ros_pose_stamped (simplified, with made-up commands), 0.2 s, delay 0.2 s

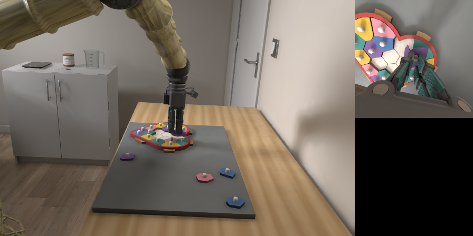R 772 -267 882, 0 0 -100, -42 -91 0, 12. Base. Camera 164 -1203 1310, 52 79 -33, 84 -54 4
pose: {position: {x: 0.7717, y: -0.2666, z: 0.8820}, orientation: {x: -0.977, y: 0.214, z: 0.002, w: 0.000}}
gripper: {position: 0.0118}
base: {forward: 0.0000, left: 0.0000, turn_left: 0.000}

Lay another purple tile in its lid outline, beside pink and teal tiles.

pose: {position: {x: 0.7910, y: -0.2399, z: 0.8714}, orientation: {x: -0.975, y: 0.221, z: 0.000, w: 0.001}}
gripper: {position: 0.0000}
base: {forward: 0.0002, left: 0.0001, turn_left: 0.000}
